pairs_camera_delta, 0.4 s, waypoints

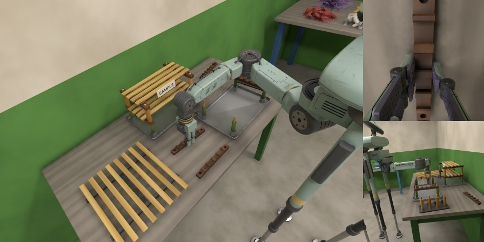R 34 90 974, 10 68 73, -65 -51 56, 23. Base. Camera 1552, -10 -68 -73

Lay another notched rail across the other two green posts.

position x=+10 y=-50 z=-42 rotation rx=+1.0 ry=+6.6 rz=+6.7 grip=-23 | base forward=+0 left=+0 turn_left=+0.0
